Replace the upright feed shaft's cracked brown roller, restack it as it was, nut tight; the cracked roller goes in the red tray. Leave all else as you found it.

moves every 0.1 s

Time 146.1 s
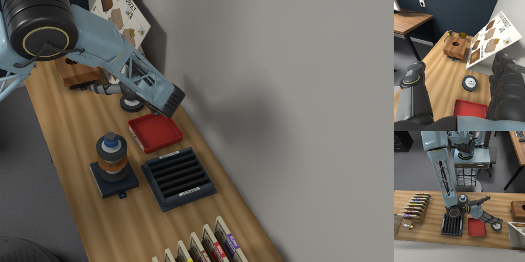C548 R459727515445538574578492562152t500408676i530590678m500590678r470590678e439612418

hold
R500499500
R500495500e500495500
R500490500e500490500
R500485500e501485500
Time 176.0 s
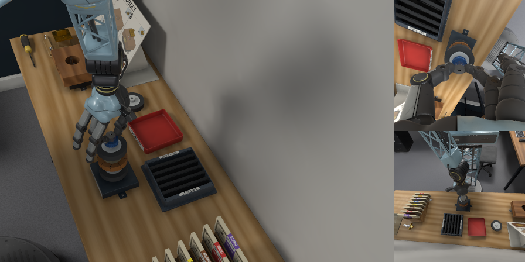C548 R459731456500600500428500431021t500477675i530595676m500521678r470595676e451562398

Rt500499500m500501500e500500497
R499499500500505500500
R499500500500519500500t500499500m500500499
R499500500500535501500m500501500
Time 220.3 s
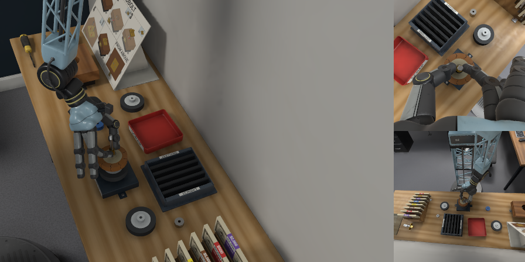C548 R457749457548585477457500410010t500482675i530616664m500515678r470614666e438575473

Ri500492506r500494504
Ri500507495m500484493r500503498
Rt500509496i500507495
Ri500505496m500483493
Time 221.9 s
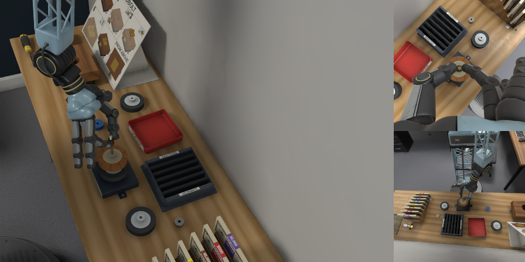C548 R457737458548585477457500410010t500482675i530623659m500515678r470617664e431562469

R499457502500499500500
R497465516500495500500
R495478532500491500500
R494493544499489500500
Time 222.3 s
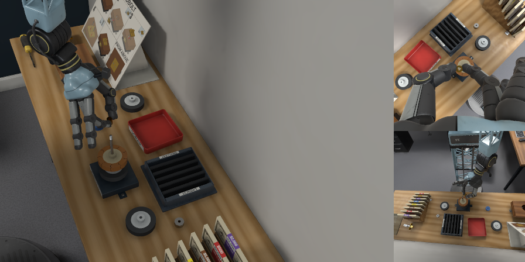C548 R456723467550585482466500406010t500482675i530623659m500515678r470617664e417549465

R494505548499488500500
R494511549500488500500
R494513548501488501500
R493516548501487501500
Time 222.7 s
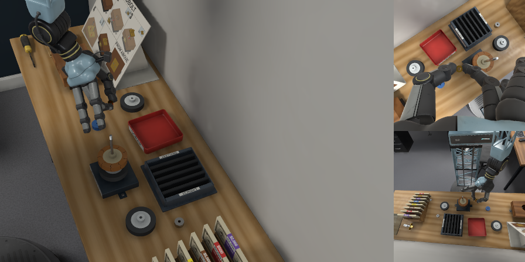C548 R454727488551585491483500402010t500482675i530623659m500515678r470617664e414553474

R493519547500487500500
R494524544500488500500
R494528542501488500500
R495533537501487500500
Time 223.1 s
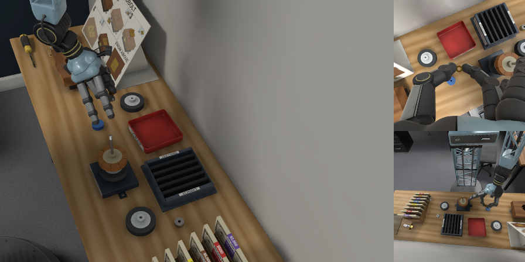C548 R452738506552585500501499400010t500482675i530623659m500515678r470617664e416563484

R496538532501487501500
R497543526501488501500
R498546521501488500500
R499548514501487500500
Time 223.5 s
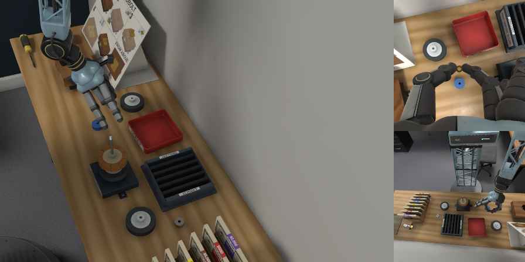C548 R451757517551586509519499402010t500482675i530623659m500515678r470617664e422580493

R499549509501488501500
R500546504501490501500
R501540501501493500500
R500530499501496500500
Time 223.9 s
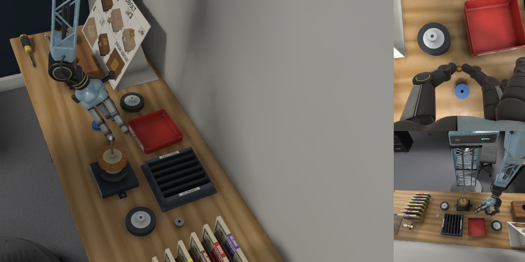C548 R451773519549586515530499405010t500482675i530623659m500515678r470617664e431599497

R500520499e506520503
R500510499
hold
hold
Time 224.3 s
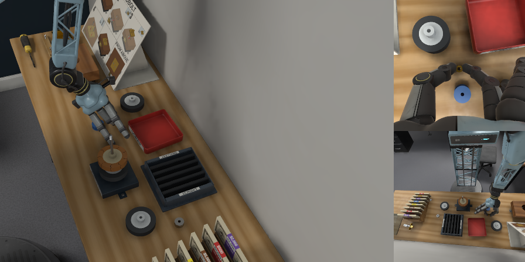C548 R451779519548586516532500405010t500482675i530623659m500515678r470617664e432604498

hold
hold
R500503500t500507497i500503498m500487495
R500505500t500502499i500501499m500496498r500501499
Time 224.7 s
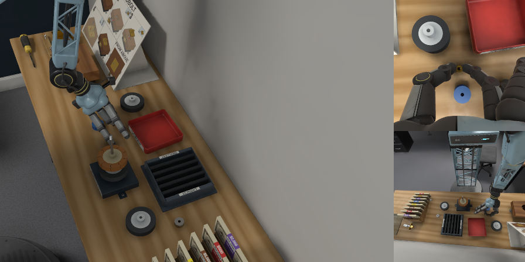C548 R451779519548586516532500405010t500482675i530623658m500515678r470617664e432605498

R500504500t500499500i500499501m500501500r500501500
Ri500498501
R500500499t500499500i500502498r500501499
R500499499t500499500m500501500
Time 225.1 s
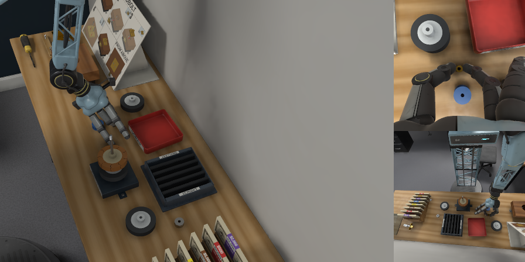C548 R451780519548586516532500405013t500480675i530620661m500517678r470617664e433606498

R500491499t500497500m500503500r500499501
R500480500t500492500i500505496m500508500r500502498
R500468499500503500500t500489501m500511500r500505496
R501459498500507500500t500487501m500512500r500506495
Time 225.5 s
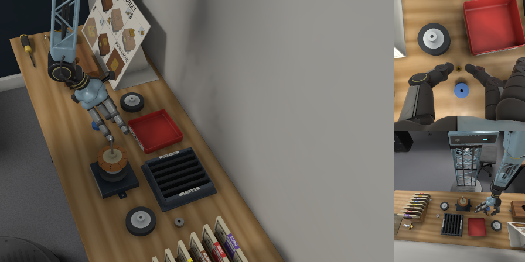C548 R451773519549586515530500405025t500475675i530623658m500523678r470618662e431598496

R500452495500511500500t500487501m500512500r500506495
R501449491500512500500t500487500m500512500e473449492
R502449486499512500500t500487500m500512500r500502498e473450489
R503452480499513499500t500487500m500512500r500502498e476453485
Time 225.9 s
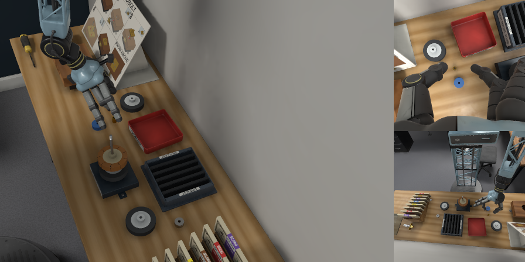C548 R451749514551586507512500401057t500459676i530625657m500539678r470623659e422578492

R503456473499513499500t500487500m500512500
R504460466499513499500t500487500m500512500r500503497
R506466460499513500500t500487500m500512500
R507473455500513500500t500487500m500512500
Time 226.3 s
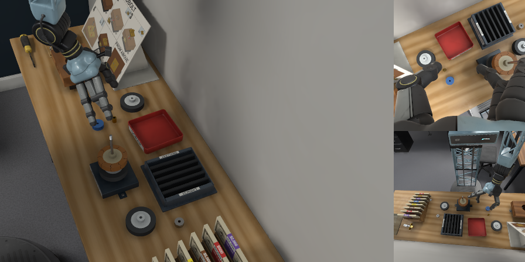C548 R453734499552586497494500400085t500445676i530625657m500553678r470622659e415561483

R508480452500513500500t500488500m500511500
R507484450499513499500t500492500
R507487449499513499500
R507488449499513499500
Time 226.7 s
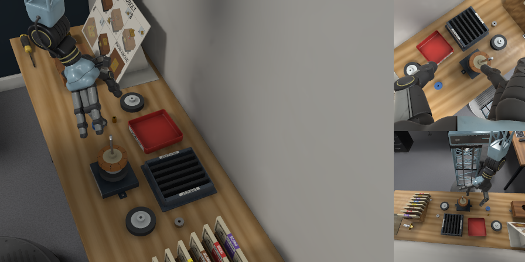C548 R455727478551585487475500403102t500436676i530625657m500562678r470622659e416553473

R508491448499513500500
R507496451500512500500
R505513462500510500500
R504531475499508500500
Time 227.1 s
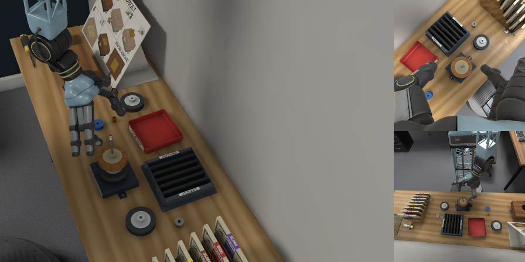C548 R457729459548585480460501408103t500435676i530625657m500562678r470622659e422552465

R503546488499505500500
R501550497
R500547500
R499541500
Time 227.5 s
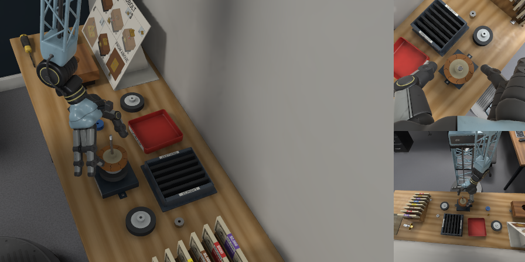C548 R458749457548585477457500410103t500435676i530625657m500562678r470622659e436572472

R500532501
R500521501
R500510500
hold
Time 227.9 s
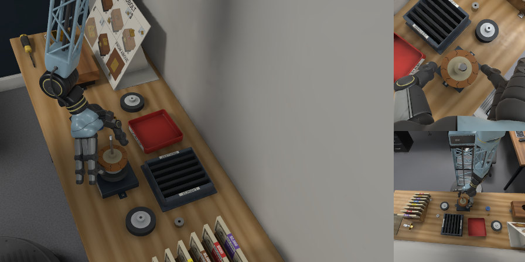C548 R457757458548585477457500410103t500435676i530625657m500562678r470622659e442583475

hold
hold
R499501499t500506500m500497500r500503498
R499502499t500508500m500496500
Rt500507500m500496500
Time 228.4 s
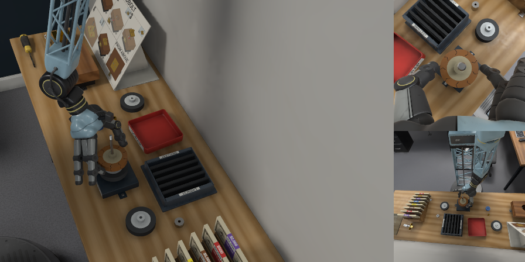C548 R457757457548585477458500409096t500440676i530625657m500559678r470624658e442583475

Rt500503500m500496500
Rm500496500
Rm500495500
Rt500502500m500495500
Rm500495500
Rt500503500m500495500
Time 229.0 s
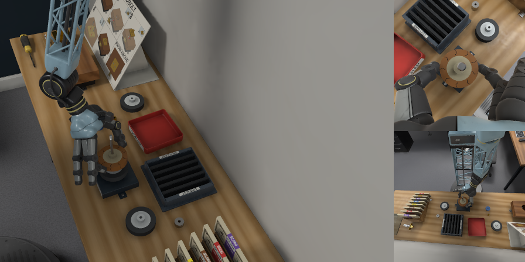C548 R457757457548585477458500409087t500443676i530625657m500553678r470625657e442583475

Rt500503500m500501500
Rm500501500
Rt500501500i500499501m500494500r500499501
Rt500507500i500496504m500484499r500494505
Rt500512499i500493506m500475497r500493506
Rt500514499i500503497m500476497r500503497
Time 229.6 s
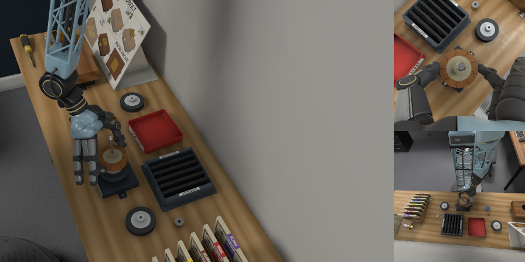C548 R457757457548585477458500409083t500445676i530619662m500551678r470620661e442583475

Ri500503497r500505495
Ri500503497r500506495
Ri500503497
Ri500503497
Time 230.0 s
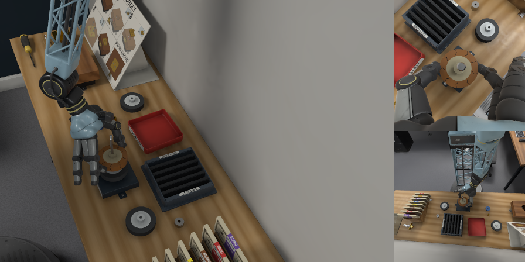C548 R457757457548585477458500409083t500445676i530619662m500551678r470626655e442583475

Ri500503497
hold
hold
hold
hold
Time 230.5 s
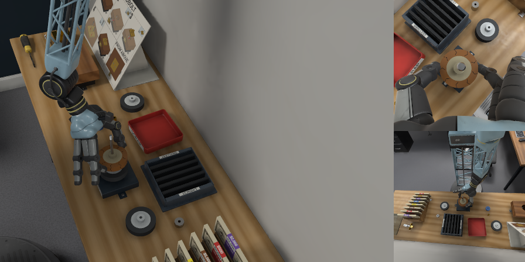C548 R457757457548585477458500409083t500445676i530617663m500551678r470626656e442583475

R500490500
R500480500
R499470500
R499464500e477462492
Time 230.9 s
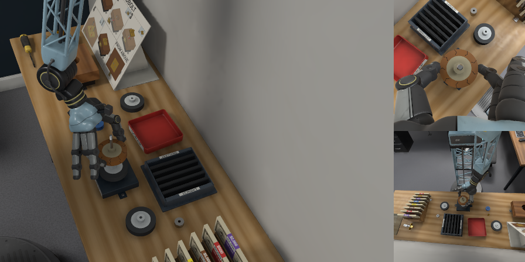C548 R457748457548585478458500409083t500445676i530617663m500551678r470626656e439576473

R500459500
R499457500
R499456499
R501457501
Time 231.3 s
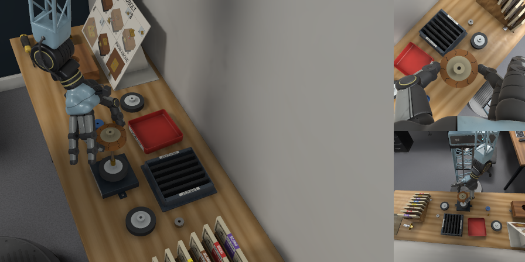C548 R457730457548585478458500409083t500445676i530617663m500551678r470626656e427557467

R507463513
R514471526499499500500
R521483537499498500500
R525493542500498500500
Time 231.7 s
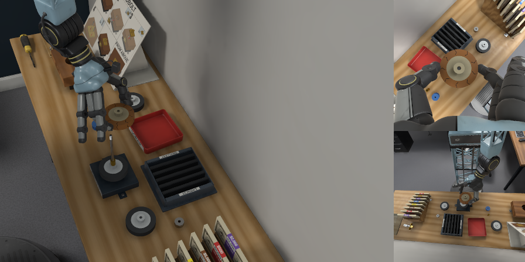C548 R464720469548585478459500409083t500445676i530617663m500551678r470626656e415547465

R526500543500498500500
R525502543500497500500
R524507543
R525512541501498499500
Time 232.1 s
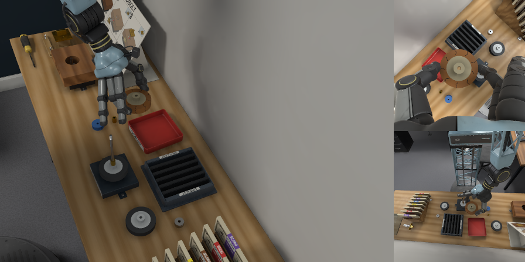C548 R475722487548585480462499407083t500445676i530617663m500551678r470626656e417552470

R524520539501498499500
R521526536500497500500
R517533531500497500500
R515539526
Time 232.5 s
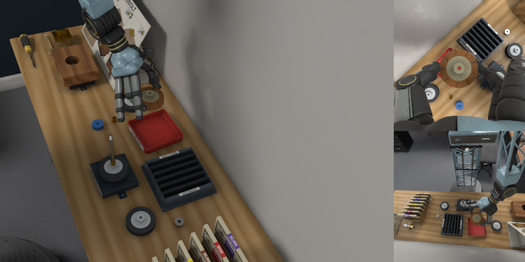C548 R484734501549585481465499406083t500445676i530617663m500551678r470626656e424565478

R512544520501497499500
R508547514
R504549508501497500500
R502549505e509542520
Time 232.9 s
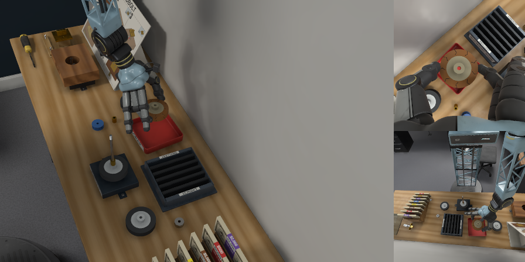C548 R487751506550585482468499405083t500445676i530617663m500551678r470626656e431583487

R501544502501498500500
R500536500
R500521499
hold
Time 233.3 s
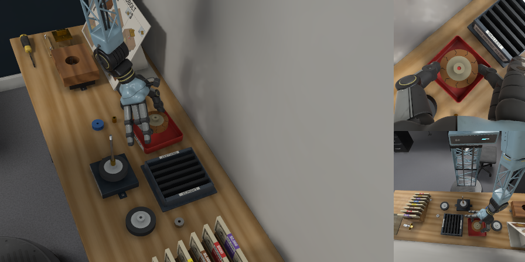C548 R488767507550585483469499405083t500445676i530617663m500551678r470626656e434596493

hold
hold
hold
hold
R497506501
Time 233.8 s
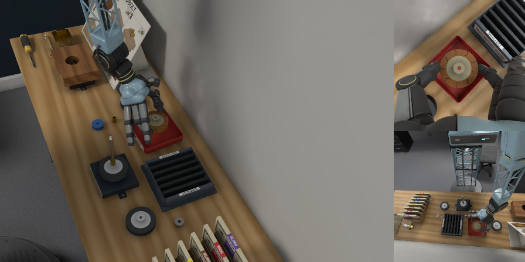C548 R488767507550585484469500405083t500445676i530617663m500551678r470626656e434596493

R496514502
R497521501
R499523500
R500520500
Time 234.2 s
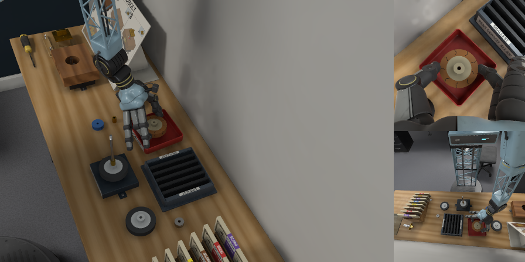C548 R487774507550585484469500405083t500445676i530617663m500551678r470626656e435603495

R500515500
R500507500
hold
hold
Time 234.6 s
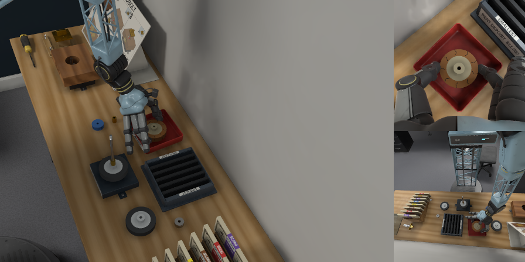C548 R487779507550585484469500405083t500445676i530617663m500551678r470626656e435607496

hold
R500502500t500510499i500503498m500483498
R500503500t500503500i500501499m500494500
R500502500t500499500i500501500m500501500
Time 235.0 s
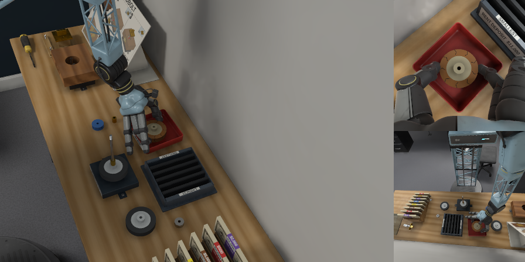C548 R487779507550585484469500405083t500444676i530618663m500551678r470626656e435607496

Ri500499501
Rt500499500m500501500
R500499500t500499500
R500491500t500497500m500502500
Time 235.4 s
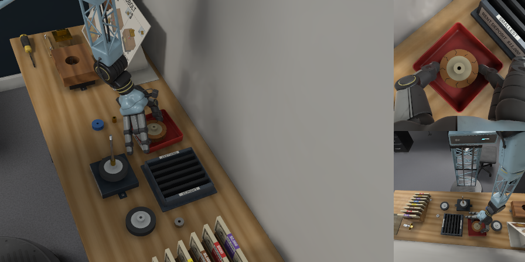C548 R487779507550585484469500405087t500443676i530618663m500553678r470626656e435607496

R500483500500498500500t500493500i500502498m500508500e493483500
R500477500501490499500t500489500i500505496m500511500r500499501e487476502
R498475500500482499500t500488500i500506495m500512500e492473495
R497476501500477500500t500492500i500505496e512473476
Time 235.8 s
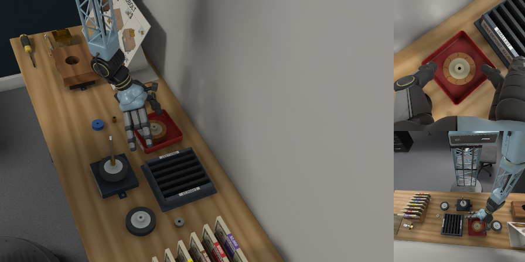C548 R486771508552585491483500402106t500434676i530619662m500563679r470625656e432598495

R496478505500474500500i500505495e527477462
R495481507500473500500e527480462
R492483511500471500500e520483468
R489485516501468500500
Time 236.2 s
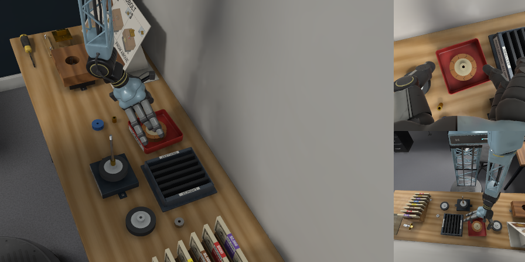C548 R484762511552585511522499402113t500431676i530624658m500567679r470625657e441589481

R487488518501465500500
R487490522501463500500
R485494524501461500500
R484498526501459501500
